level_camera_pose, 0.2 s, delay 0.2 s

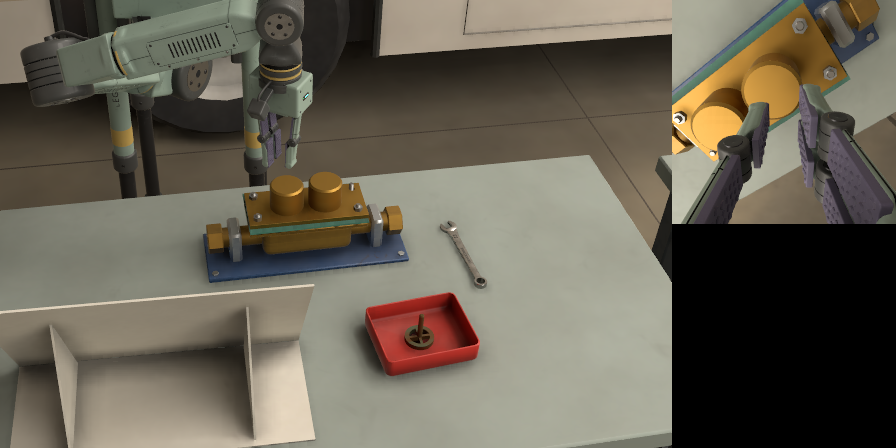R -60 927 1261, 0 100 0, -90 0 43, 21. Base. Camera 1130, 2 65 76, 100 -3 0
R485732565500600500410500543021 B500500500

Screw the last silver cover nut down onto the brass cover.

R497737579500600500404500473021
